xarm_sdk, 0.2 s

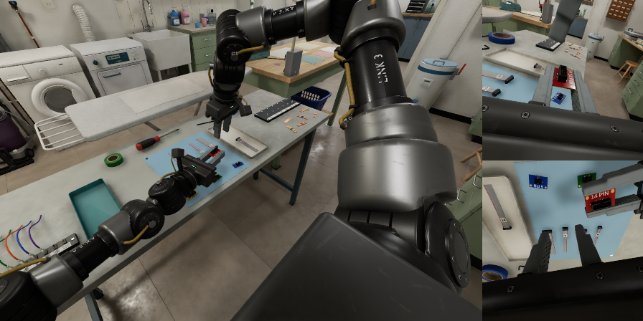R 550 -403 164, 21 2 -98, -18 98 -2, 35. L 523 -358 114, 23 -97 0, -97 -23 0, 24. Camera 110 -60 519, 54 -53 -66, -70 -71 0
right.set_servo_cartesian([549.7, -403.3, 164.3, -178.7, 11.9, -169.3])
right.set_gripper_position(271)
left.set_servo_cartesian([523.5, -357.8, 113.9, 3.1, -89.9, 100.2])
left.set_gripper_position(186)

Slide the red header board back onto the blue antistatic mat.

right.set_servo_cartesian([527.2, -361.6, 174.2, -179.7, 10.7, -167.0])
left.set_servo_cartesian([523.6, -357.5, 113.9, -2.1, -89.9, 105.5])
left.set_gripper_position(1)
